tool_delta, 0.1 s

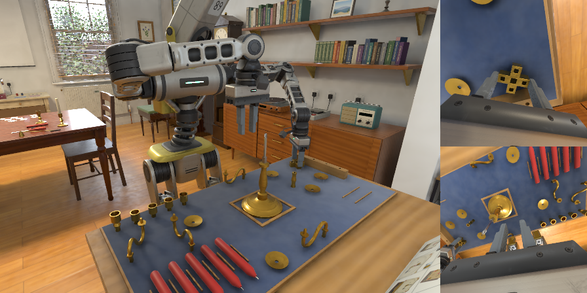R 72 197 668, 0 100 0, -86 0 -50, 26. L 340 457 1038, 0 100 0, -8 0 100, 62. Base. Camera 1316, 0 35 94, 100 1 0

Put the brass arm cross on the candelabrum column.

R509554520499500500500 L500500502500500500490 B500500500
